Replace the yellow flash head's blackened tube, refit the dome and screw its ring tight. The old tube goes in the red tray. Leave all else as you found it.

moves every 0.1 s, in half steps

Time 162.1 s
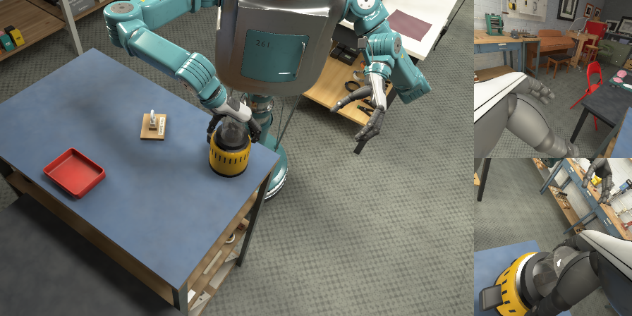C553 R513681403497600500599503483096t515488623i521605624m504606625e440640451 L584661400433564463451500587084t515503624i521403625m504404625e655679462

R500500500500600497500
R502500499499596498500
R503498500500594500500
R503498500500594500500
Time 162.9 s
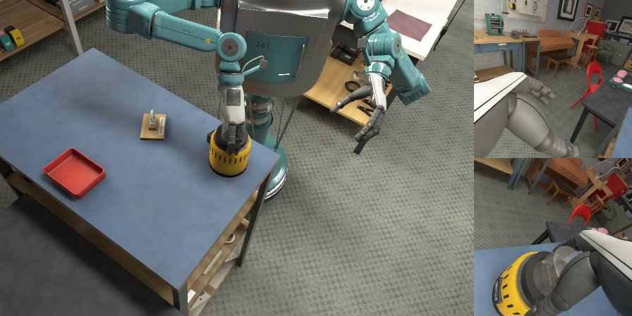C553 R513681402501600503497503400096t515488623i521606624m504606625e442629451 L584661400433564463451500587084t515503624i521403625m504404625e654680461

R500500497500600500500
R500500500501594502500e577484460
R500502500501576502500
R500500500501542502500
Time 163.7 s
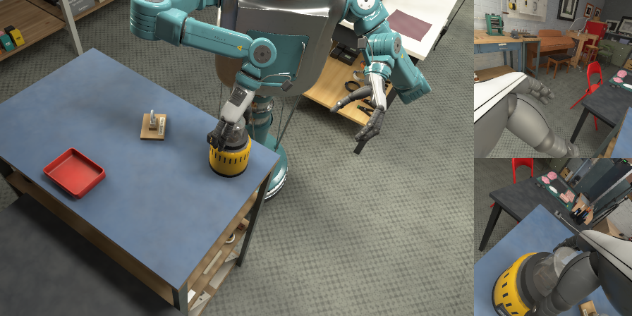C553 R513681402502600501438502421096t515488623i521606624m504606625e458626443 L584661400433564463451500587084t515503624i521403625m504404625e654679462

hold
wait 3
R500500500500498500500t500511502i500490501m500494500
R500500500500496500500m500489500
R500500500500494500500t500510501i500492501m500488500
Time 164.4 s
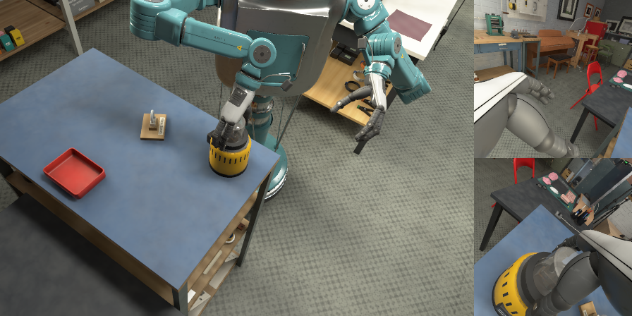C553 R513681402502600502439502420089t515495624i521597625m504600625e458626443 L584661400433564463451500587084t515503624i521403625m504404625e654679462

R501500502500488500500t500506500i500494500m500495500
R501500502500460500500t500502500i500498500m500499500
R501500502500432500500t500511501i500492501m500496500
R500500503500412500500t501522501i500485501m500492500e429510538
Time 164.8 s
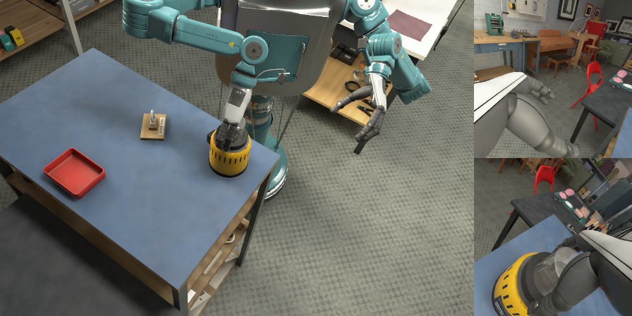C553 R513681402501600502464502407082t515499624i521595625m504596625e452627446 L584661400433564463451500587084t515503624i521403625m504404625e654679462

R500500503502402499500t501527500i500482501m500490500
R500500503502398499500t500524500
R500500503500398500500m501490500e447514540
R498500501500402500500t500522500
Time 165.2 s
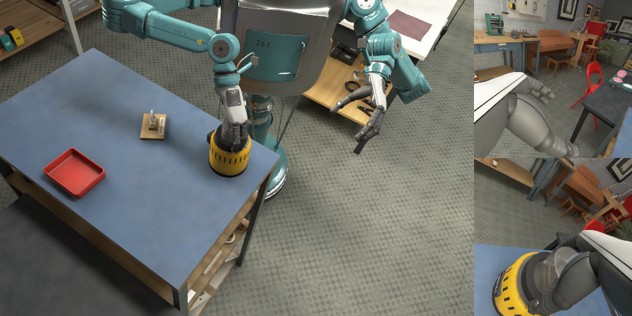C553 R513681403499600502536503407079t515501625i521594625m503595625e438630454 L584661400433564463451500587084t515503624i521403625m504404625e654679462

R498500501502404499500t501521500i499484501
R498500501500406497500m501491500
R500500500499406498500
R500500500500404500500
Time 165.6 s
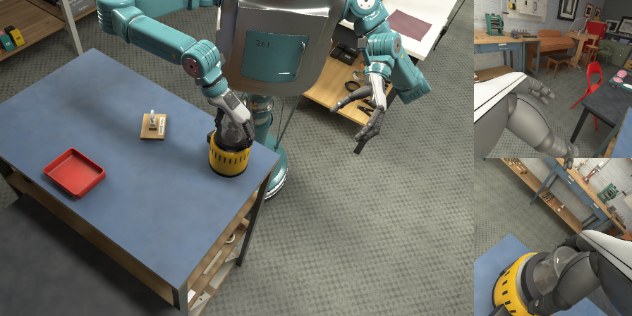C553 R513681403498600501587502451079t515500625i521594625m504595625e435635456 L584661400433564463451500587084t515503624i521403625m504404625e654679462

R500500500500400500500t500522500
R500500500500396500500
R500500500498396501500e567510450
R500500500498396501500
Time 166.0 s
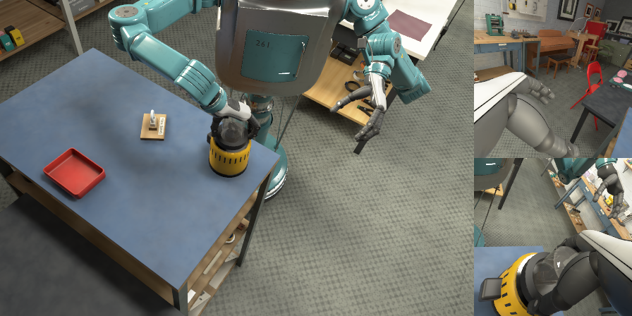C553 R513681403498600499597502523079t516500625i521594625m504594625e446640448 L584661400433564463451500587084t515503624i521403625m504404625e654679462

R500500500500396503500
R500500500501400502500
R500500500501410502500e587488467
R500500500500436503500
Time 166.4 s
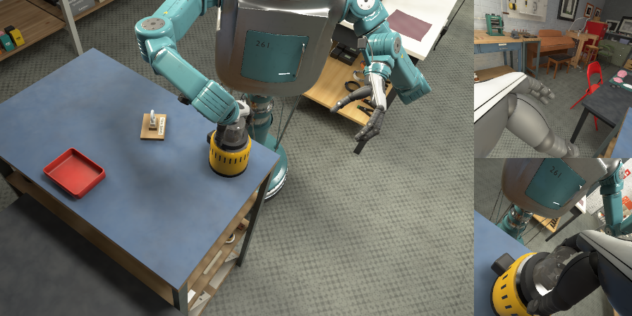C553 R512681403500600499559501581079t516500624i521593625m504594625e464640439 L584661400433564463451500587084t515503624i521403625m504404625e654679462

R502500499500470503500t498522500i499486501m500493500
hold
hold
R501500502
Rt499510501i500493501m500496500
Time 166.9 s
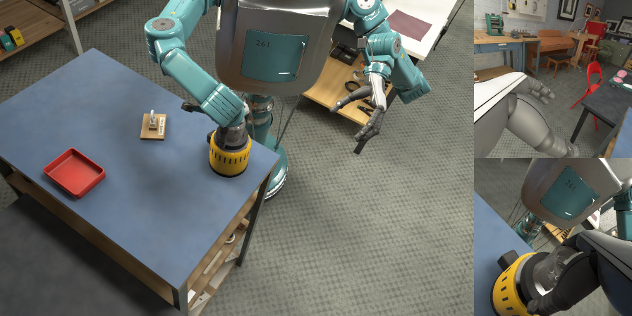C553 R512681403500600498548502588079t516500624i521594626m504594626e467639438 L584661400433564463451500587084t515503624i521403625m504404625e654679462

Rt501500500i500501500m500501500
Rt500499500i500501500
R500500500498502501500t500499500i500502500m500502500
R500500500498508501500t499499500i500502500m500503500
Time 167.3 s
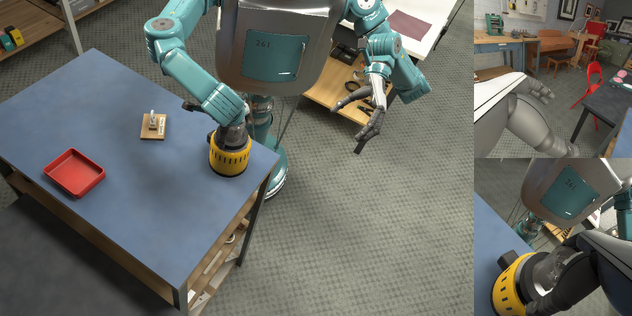C553 R512681403499600498549502587084t517497624i522596626m504596626e467639438 L584661400433564463451500587084t515503624i521403625m504404625e654679462

R500500500500516500500t500498500i500503500m500504500
R500500500501540502500t499493499i500508499m500509500
R500500500501568502500t499491499i500508499m500508500
R498500501500588500500e417502535
